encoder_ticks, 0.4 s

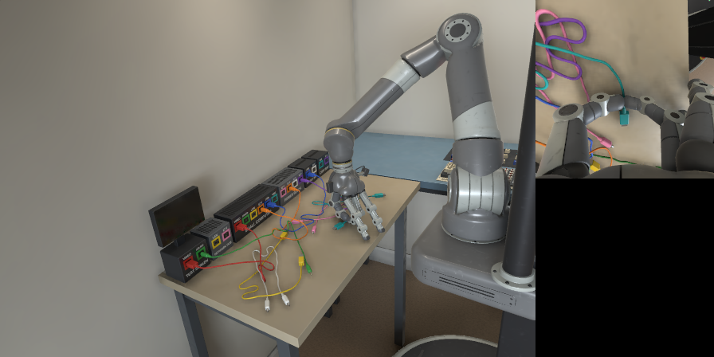R joints 69 31 78 132 -54 60 -142, 418 0 7, -7 2 -100, -94 32 7, 0, tips 0 -12 159, 30 108 170, 0 7 161, -30 108 169. Torso joints 606. Base. Camera -143 940 653, 63 -67 -40, -76 -64 -13
2831,2402,2937,3554,1432,2733,432,0,0,-12,159,30,108,170,0,7,161,-30,108,169,606,0,0,2048

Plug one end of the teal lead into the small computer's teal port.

2855,2379,2941,3571,1470,2702,532,0,0,-3,152,30,99,174,0,-10,150,-30,99,175,606,0,0,2048
